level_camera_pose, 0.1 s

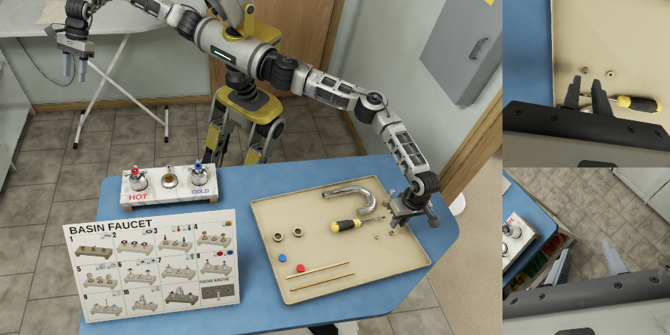R -556 744 1004, -20 88 -43, -90 0 43, 52. L 516 970 601, 0 100 0, -98 0 -20, 19. Base. Camera 1040, 4 76 64, 100 -5 0
R361686501480588457410500543052 L629742400500600500402500480019 B500500500

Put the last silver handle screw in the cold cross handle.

L629743400500600500402500480019
